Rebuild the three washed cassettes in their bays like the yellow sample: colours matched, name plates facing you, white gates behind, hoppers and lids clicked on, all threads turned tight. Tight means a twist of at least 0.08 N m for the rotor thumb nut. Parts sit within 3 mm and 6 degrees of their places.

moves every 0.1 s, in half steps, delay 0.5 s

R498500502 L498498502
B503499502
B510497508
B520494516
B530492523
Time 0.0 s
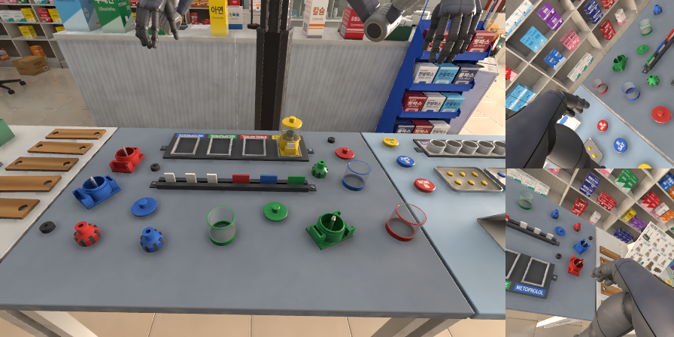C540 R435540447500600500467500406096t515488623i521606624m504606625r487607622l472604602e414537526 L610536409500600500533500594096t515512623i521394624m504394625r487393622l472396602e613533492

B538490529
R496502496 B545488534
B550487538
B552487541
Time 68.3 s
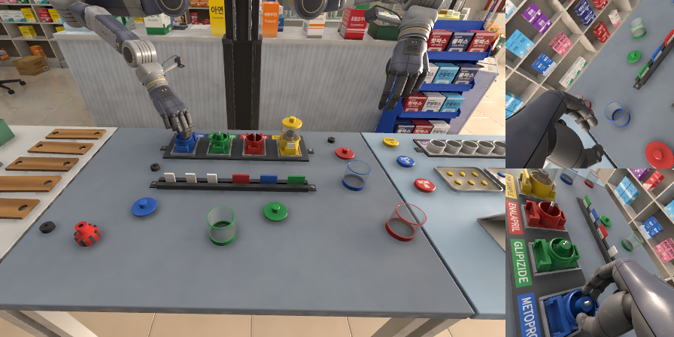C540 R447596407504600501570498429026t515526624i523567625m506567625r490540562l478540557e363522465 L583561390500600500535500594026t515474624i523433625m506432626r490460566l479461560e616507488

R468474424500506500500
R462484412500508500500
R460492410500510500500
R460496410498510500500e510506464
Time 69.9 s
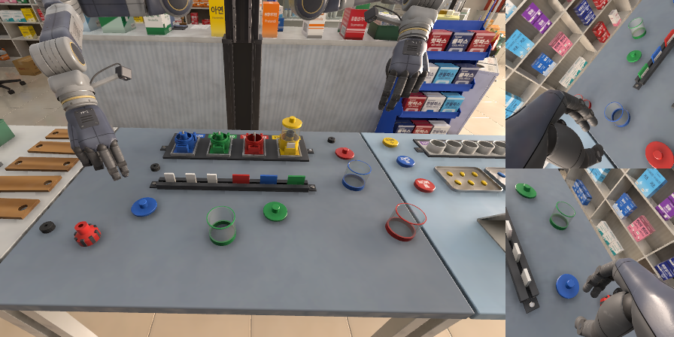C540 R423587348501600501556500417036t514522624i523572625m506572625r490540566l479539559e374521436 L583561390500600500535500594026t515474624i523433625m506432626r490460566l479461560e616506489

R490520484
R496508496
hold
hold
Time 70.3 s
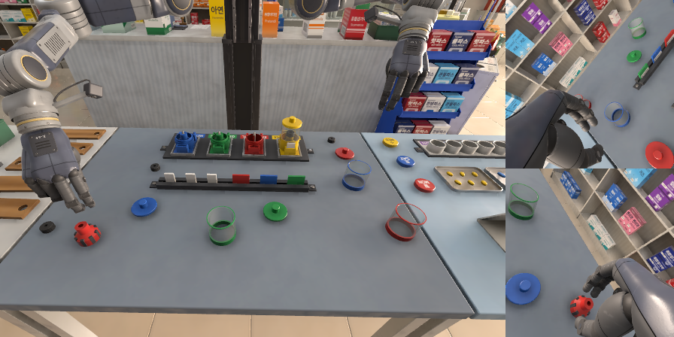C540 R415589328501600500550500414036t514522624i523572625m506572625r490540566l479539559e385526423 L583561390500600500535500594026t515474624i523433625m506432626r490460566l479461560e616506489

R498498502
hold
hold
R498496502
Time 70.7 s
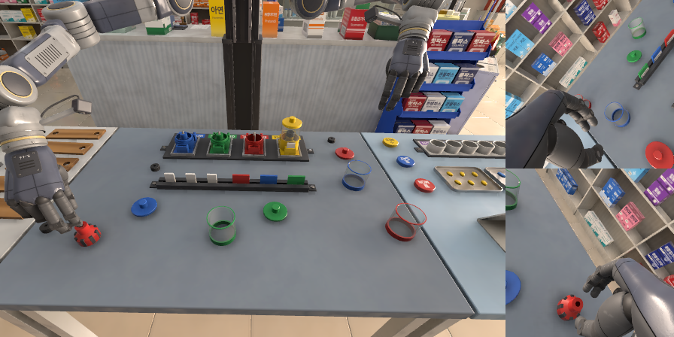C540 R413593324500600501549501413036t514522624i523572625m506572625r490540566l479539559e387528421 L583561390500600500535500594026t515474624i523433625m506432626r490460566l479461560e616506489

hold
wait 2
R504502500498500498500
R508508498
R508522500
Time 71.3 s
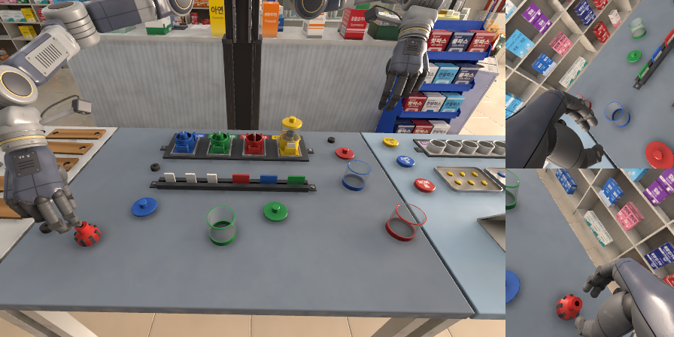C540 R413592324500600501549501413036t514522624i523572625m506572625r490540566l479539559e387528421 L583561390500600500535500594026t515474624i523433625m506432626r490460566l479461560e616506489

R504534502t501504500i500496500m500496500
R500530502t501505500
R500518502i500496500m500496500
R500508502t500504500
Rt500501500
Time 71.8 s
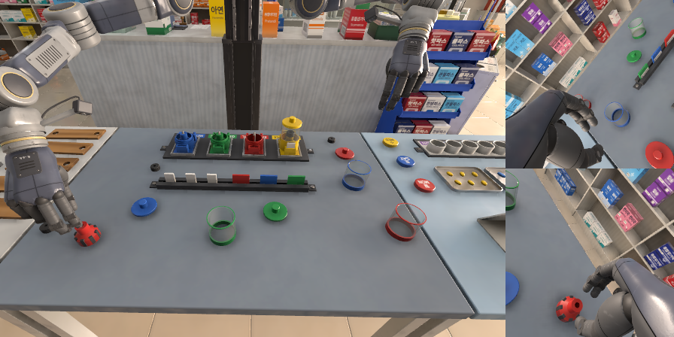C540 R414594324501600500549499413036t514522624i523572625m506572625r490540566l479539559e388530421 L583561390500600500535500594026t515474624i523433625m506432626r490460566l479461560e616506489

Rt500505499i500497499m500497499r500501499
Rt500501500i500497500m500497500r500501500
Rt500503500i500494500m500496500
Ri500497501m500497501r500500501
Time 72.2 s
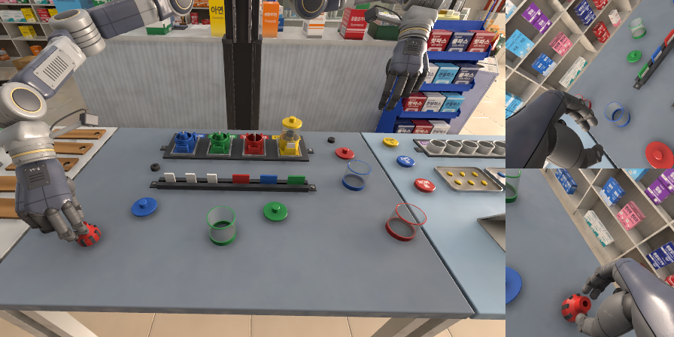C540 R414600324501600500549500413027t515526624i523568625m506568625r490540566l479539559e389533421 L583561390500600500535500594026t515474624i523433625m506432626r490460566l479461560e616506489

Rt500503500i500496500m500496500
Ri501500500m500496500
Ri500498499m500499499
Rt501508498i499495499m500498499r500500498l500500498
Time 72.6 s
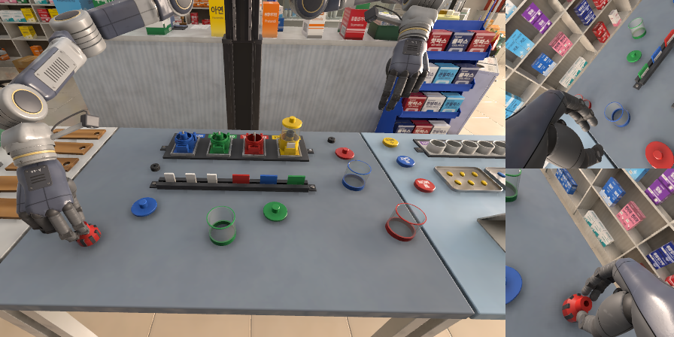C540 R414600324501600500549499413021t515529624i523565625m506565625r490541565l479539559e389533421 L583561390500600500535500594026t515474624i523433625m506432626r490460566l479461560e616506489

Rt501510497i499494498m500497498r500500497
Rt501511497i499494498m500496498l501500497
Rt501512497i499493498m500495498r500500497
Rr500500497l501501497
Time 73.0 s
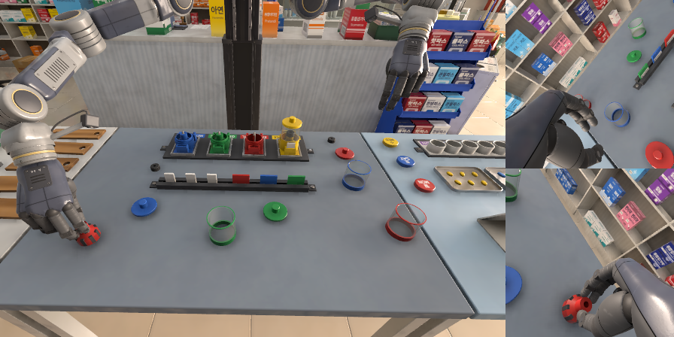C540 R414600324501600500549499413016t515530624i524563625m506561625r490540566l479539559e389533421 L583561390500600500535500594026t515474624i523433625m506432626r490460566l479461560e616506489

Rt501512496i499492498m500494498r500500497
Rt501513496i499491498m500493498r500500497l500500498
R502496504i498491497r500500497l500500498
R508480510t501514495i498491497l500500498
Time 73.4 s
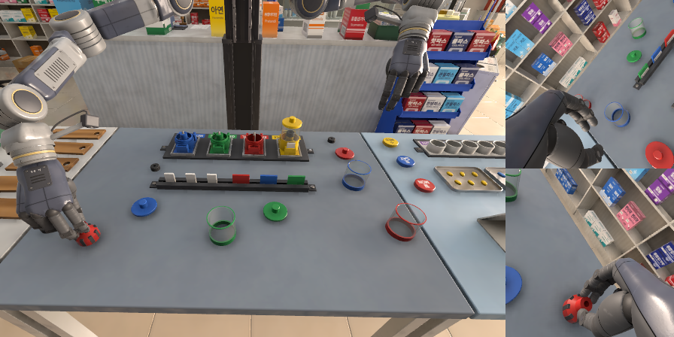C540 R414600324501600500549499413014t516532624i524561625m506561624r490540563l479539557e389533421 L583561390500600500535500594026t515474624i523433625m506432626r490460566l479461560e616506489

R518462518t501515495m500493497r500501498l500501498e480470508
R540458540500500502500
R560462560t501516495i498491497r499501499l500501499
R572466570t501517495i498490497m500492497r499501499l500501499
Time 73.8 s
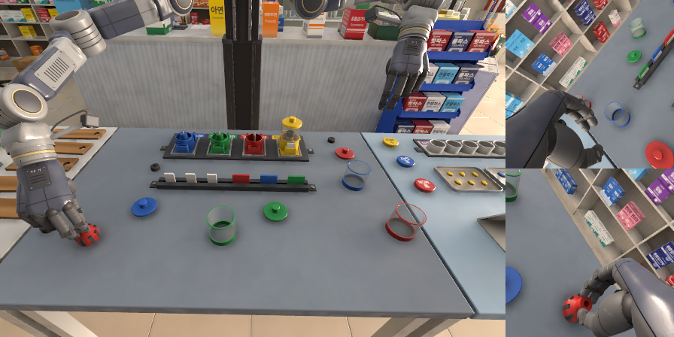C540 R414600324501600500549499413013t516533624i524561626m506560625r490540560l479540554e389533421 L583561390500600500535500594026t515474624i523433625m506432626r490460566l479461560e616506489

R574470572t502519493i498489496m499491496e480450516
R576474574502500498500r500501499e486446512
R576478574r500501499e496450504
R576480574e502454500
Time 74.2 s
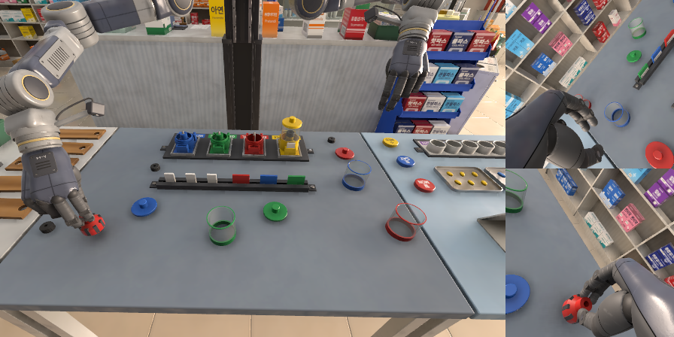C540 R421593330500600500549500413013t516533624i524561625m506560625r491541557l479540552e382525425 L583561390500600500535500594026t515474624i523433625m506432626r490460566l479461560e616507489

R576480574e508456496
R578482574e514468490
R576482574
R576484572
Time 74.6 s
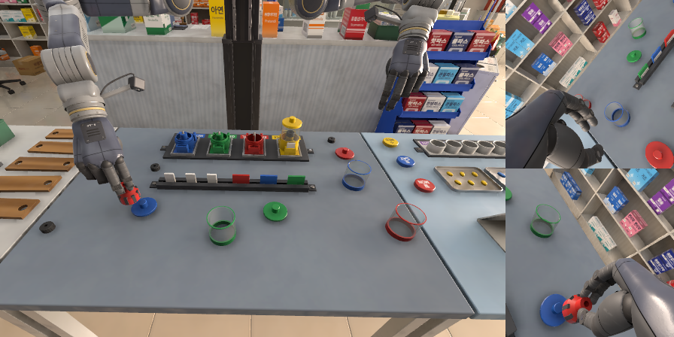C540 R437586346500600500549500413012t516533624i524561625m505560625r490542556l478541551e379513429 L583561390500600500535500594026t515474624i523433625m506432626r490460566l479461560e616506489

R576486572
R576486574
R576486574e536502464
R576488574e544502458
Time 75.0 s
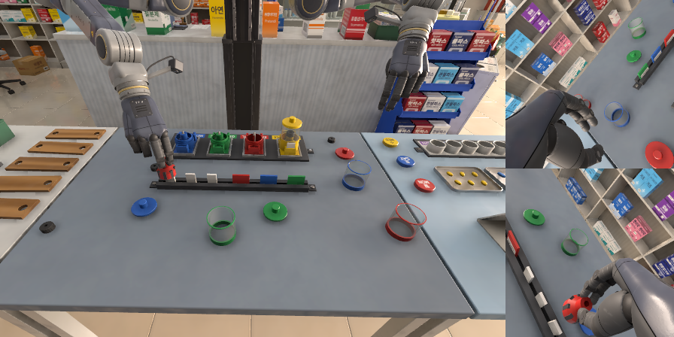C540 R454582362500600500549500413012t516533624i524561625m505560625r490542556l478541551e381505428 L583561390500600500535500594026t515474624i523433625m506432626r490460566l479461560e616507489

R576490574e552508454
R576494574e564512450
R576496574e576514448
R574500572e586516450
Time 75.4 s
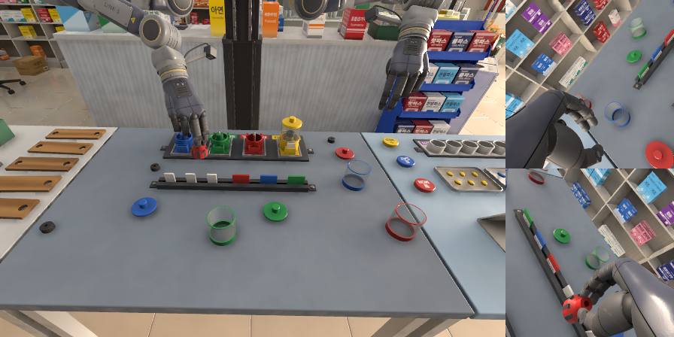C540 R471579378500600500549500413012t516533624i524561625m505560625r490542556l478541551e386505422 L583561390500600500535500594026t515474624i523433625m506432626r490460566l479461560e616507489

R568506568e592520458
R548516550e568520470
R526522530
R510514512t501518493i498488496r500501500
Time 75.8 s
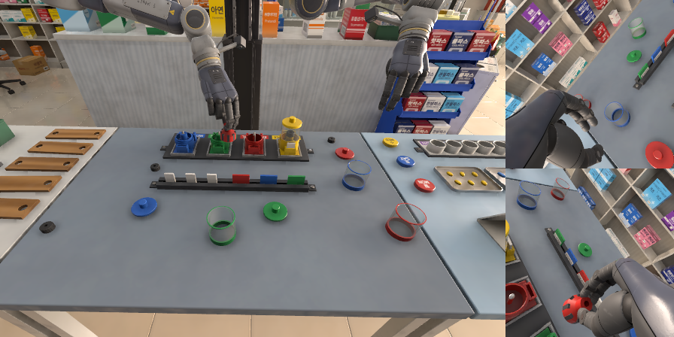C540 R488577394500600500549500413012t516533624i524561625m505560625r490542556l478541551e401507411 L584561390500600500535500594026t515474624i523433625m506432626r490460566l479461560e616506489

R500506504
hold
hold
R498500502498500498500
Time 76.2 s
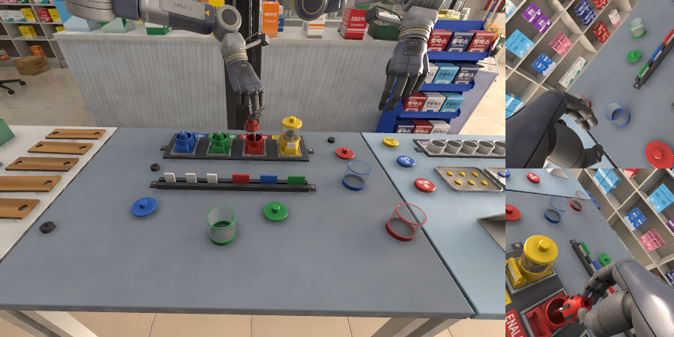C540 R502580406500600500549500413012t516533624i524561625m505560625r490542556l478541551e416512404 L584561390500600500535500594026t515474624i523433625m506432626r490460566l479461560e616506489

R498502504496500494500
R496504504
R496508502
R498514500
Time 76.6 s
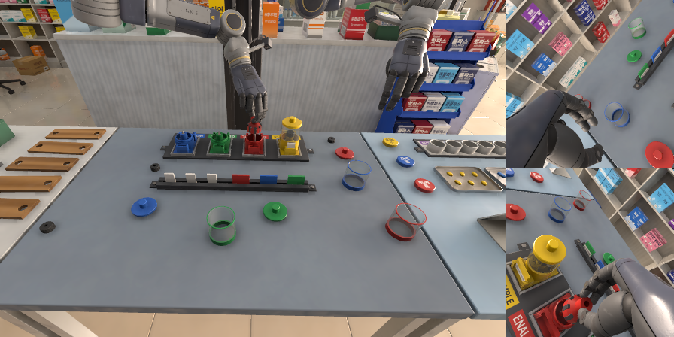C540 R502581407500600500549500413012t515533623i524560625m505560625r490543556l478541551e417512403 L583561390500600500535500594026t515474624i523433625m506432626r490460566l479461560e616506488

R498520500
R498524502
R498528502
R498530502e504512498
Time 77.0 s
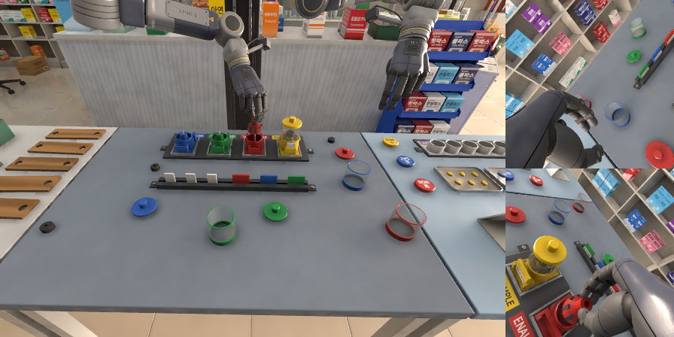C540 R502582407503600499549497413012t515533623i524560625m505560625r490543556l478541551e416514404 L584561390500600500535500594026t515474624i523433625m506432626r490460566l479461560e616506489

R498532504
R498526502
R498522502
R498514502
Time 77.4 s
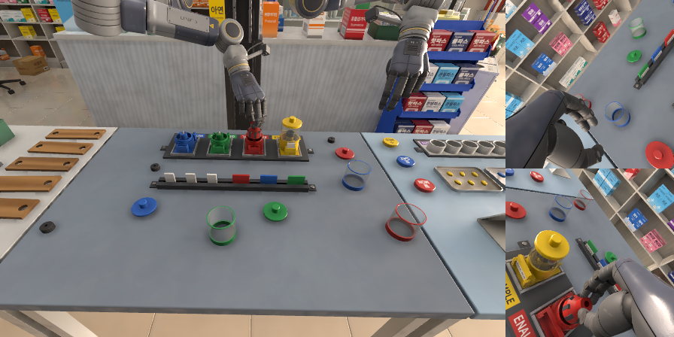C540 R502587407503600499549498413012t515533623i524560625m505560625r490543556l478541551e416518404 L584561390500600500535500594026t515474624i523433625m506432626r490460566l479461560e616506489

R498508502
hold
hold
hold
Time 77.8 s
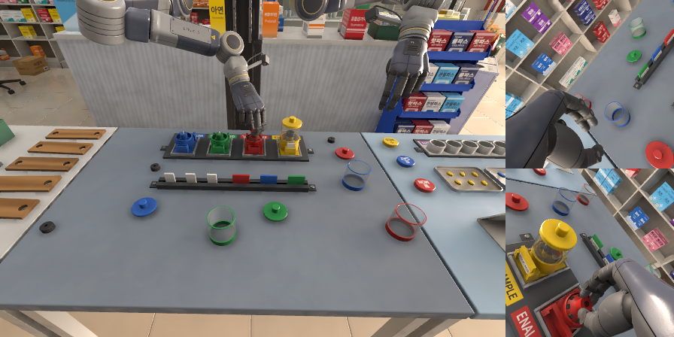C540 R502594407503600499549498413012t515533623i524560625m505560625r490543556l478541551e417522404 L584561390500600500535500594026t515474624i523433625m506432626r490460566l479461560e616507489

Rt500509497i499494498m500496498 L492508512500508500500t500507500i500493500m500494499
Rt500499500i500499500m500499500 L488518522500518500500
Rt500499500i500502500m500502500 L484530534500526500500m500495500
R500494502t500498500i500503500m500503500 L482538542500532500500e498540520
